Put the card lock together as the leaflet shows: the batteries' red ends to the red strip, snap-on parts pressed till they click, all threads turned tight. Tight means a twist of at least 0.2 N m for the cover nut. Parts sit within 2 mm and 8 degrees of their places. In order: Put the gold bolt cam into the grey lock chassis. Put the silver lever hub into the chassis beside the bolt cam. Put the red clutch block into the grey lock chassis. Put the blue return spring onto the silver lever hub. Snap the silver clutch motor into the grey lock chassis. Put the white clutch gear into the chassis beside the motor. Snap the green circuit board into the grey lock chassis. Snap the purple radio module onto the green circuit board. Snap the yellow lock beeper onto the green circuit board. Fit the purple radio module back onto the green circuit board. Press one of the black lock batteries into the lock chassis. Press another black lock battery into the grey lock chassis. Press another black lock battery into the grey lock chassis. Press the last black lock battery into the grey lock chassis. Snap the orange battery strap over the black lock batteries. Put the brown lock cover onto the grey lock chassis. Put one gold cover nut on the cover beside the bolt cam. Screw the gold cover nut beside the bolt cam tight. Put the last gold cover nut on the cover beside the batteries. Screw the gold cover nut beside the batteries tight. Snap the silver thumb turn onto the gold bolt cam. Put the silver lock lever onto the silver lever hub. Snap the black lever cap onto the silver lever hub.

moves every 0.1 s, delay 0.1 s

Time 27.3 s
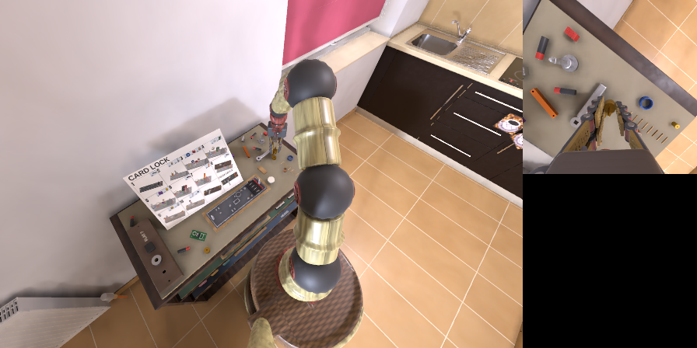C558 R519707423500600501598500483022e529564350

R475491462499520501500
R474492461499520500500
R474491462500520500500
R474492462500520500500
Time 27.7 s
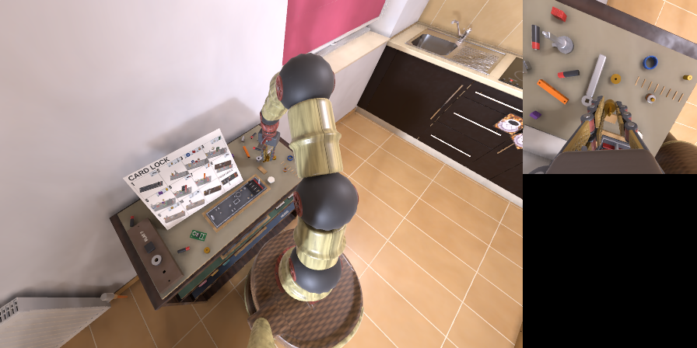C558 R509704408500600500590500456022e524556341

R474492462499520501500
R474492463499520501500
R474493463499520500500
R474494463499520500500
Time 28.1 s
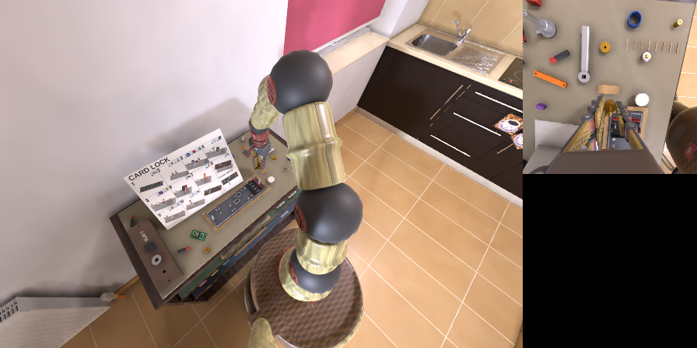C558 R499701394500600501574501432022e520550331

R474494463500520500500
R473494464500520501500
R473494464500520501500
R473495464499520501500
